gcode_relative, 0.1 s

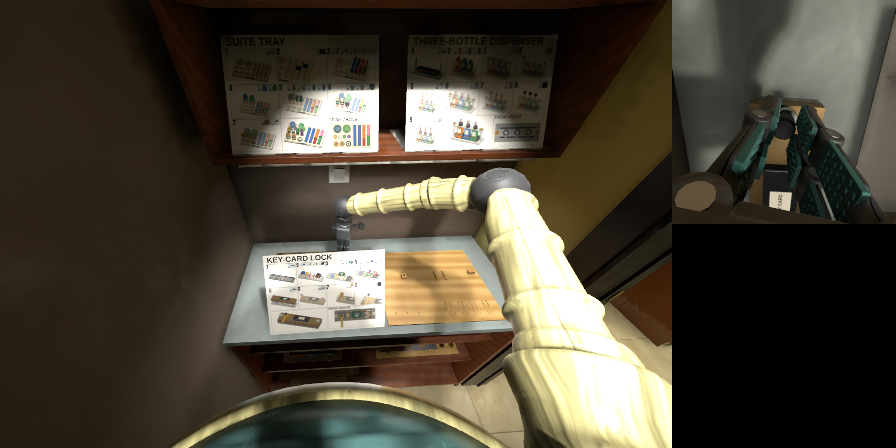R 827 -71 102, 0 0 -100, -98 22 0, 18. Base. Camera 135 -5 842, 76 -3 -65, -5 -100 0

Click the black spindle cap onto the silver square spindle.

G91 G1 X-0.5 Y23.5 Z0.8 A0.0 B0.0 C0.4 S9.6
